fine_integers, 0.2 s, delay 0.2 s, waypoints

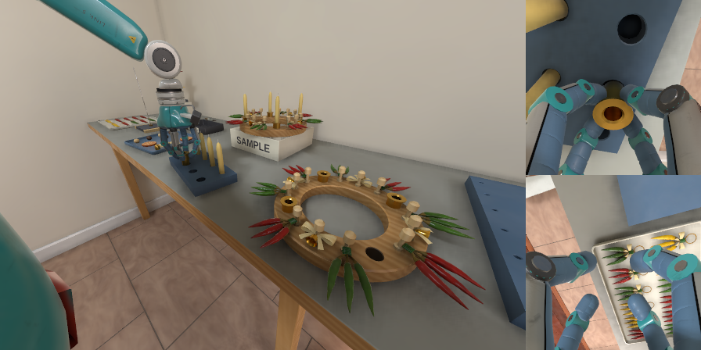R 358 -321 244, -1 0 -100, 47 -88 -1, 40, tips 0 -27 123, 26 0 123, 0 27 123, -27 0 123. L 365 505 54, -1 0 -100, -69 -73 1, 19, tips 0 16 123, 17 0 124, 0 -16 123, -16 0 123. Base. Head 38 29. Camera 149 57 233, 69 55 -48, 62 -78 0
35844,-32080,24444,-30427,-7601,150,3994,0,-2657,12280,2641,0,12320,0,2677,12303,-2683,0,12276,36505,50535,5378,29166,-11592,-135,1928,0,1643,12322,1655,0,12354,0,-1625,12342,-1583,0,12345,0,0,0,6716,4985

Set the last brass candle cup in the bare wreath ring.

35765,-32195,24471,-30431,-7569,123,4004,0,-2666,12279,2652,0,12315,0,2688,12298,-2692,0,12271,36478,45569,12678,29130,-11685,-70,428,0,261,11639,-289,0,11270,0,233,11355,352,0,11260,-12,3,0,6631,4985
